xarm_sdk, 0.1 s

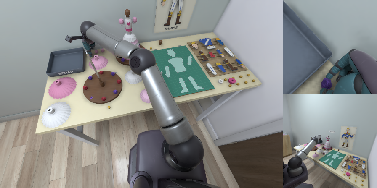R 637 525 16, -6 8 -99, 82 57 0, 10, tips 15 28 125, 15 62 126, 6 44 75, -10 40 66, -21 39 59. Base. Camera 10 158 546, 52 2 -86, 3 -100 0
arm.set_servo_cartesian([637.1, 524.8, 16.4, 179.9, -5.8, 124.7])
arm.set_gripper_position(87)
arm.move_thumb(15.2, 28.4, 124.7)
arm.move_index(15.2, 62.4, 126.3)
arm.move_middle(6.3, 43.9, 74.6)
arm.move_ring(-9.6, 39.8, 65.7)
arm.move_little(-20.9, 39.4, 59.2)
base.move(0.0, 0.0, 0.0)

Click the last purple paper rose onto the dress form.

arm.set_servo_cartesian([637.0, 525.0, 16.4, 179.9, -5.8, 124.7])
arm.set_gripper_position(0)
arm.move_thumb(15.2, 36.4, 122.7)
arm.move_index(16.2, 53.4, 123.3)
arm.move_middle(6.3, 43.9, 71.6)
arm.move_ring(-9.7, 40.8, 63.7)
arm.move_little(-20.9, 39.4, 57.2)
base.move(0.0, 0.1, 0.0)
